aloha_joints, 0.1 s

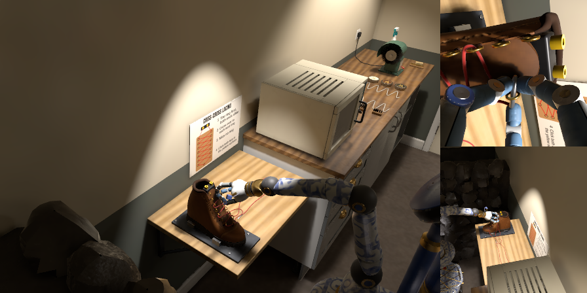R joints -18 10 -18 101 2 11 46, 680 15 1000, 85 -1 -53, 36 -71 60, 17, tips 0 -10 147, 9 6 147, -25 14 147. Torso joints 329. Base. Camera 121 1125 2038, 38 -75 -54, -87 -48 5
[-0.318, 0.175, -0.311, 1.769, 0.038, 0.191, 0.811, 0.12, 0.000, -0.010, 0.147, 0.009, 0.006, 0.147, -0.025, 0.014, 0.147, 0.329, 0.000, 0.000, 0.000]

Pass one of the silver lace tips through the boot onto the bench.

[-0.318, 0.175, -0.311, 1.769, 0.038, 0.191, 0.811, 0.01, 0.000, -0.007, 0.145, 0.004, 0.000, 0.144, -0.025, 0.014, 0.147, 0.329, 0.000, 0.000, 0.000]
